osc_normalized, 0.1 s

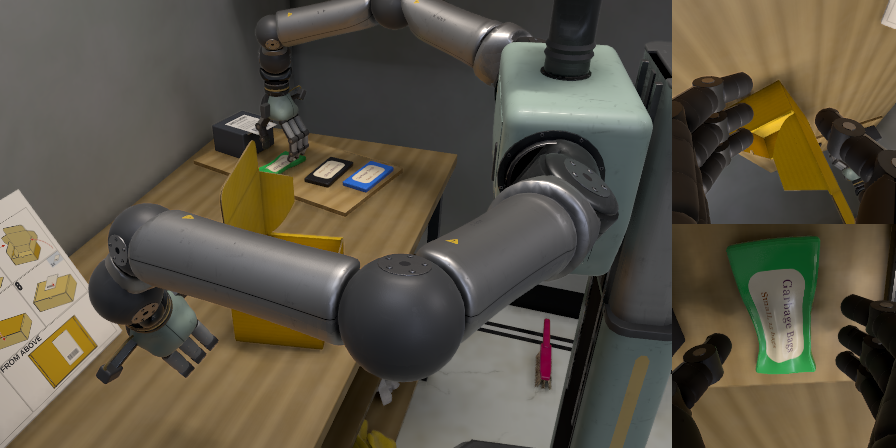R 625 -507 68, 0 0 -100, -92 40 0, 77, tips 0 -48 145, 23 47 146, 0 47 147, -23 47 147. L 557 304 172, 11 -57 -82, 85 -37 38, 45, tips 0 32 145, 23 -30 147, 0 -30 147, -23 -30 147. Base. Camera 199 949 799, 16 -83 -54, -98 -18 -2

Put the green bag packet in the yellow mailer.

[-0.005, 0.003, -0.062, 0.000, 0.000, 0.013, -0.15, 0.000, 0.013, 0.000, 0.000, -0.019, 0.000, 0.000, -0.027, 0.000, 0.000, -0.024, 0.000, 0.000, 0.000, 0.000, 0.000, 0.000, 0.000, 0.29, 0.000, 0.000, 0.000, 0.000, 0.000, 0.000, 0.000, 0.000, 0.000, 0.000, 0.000, 0.000, 0.000, 0.000, 0.000]
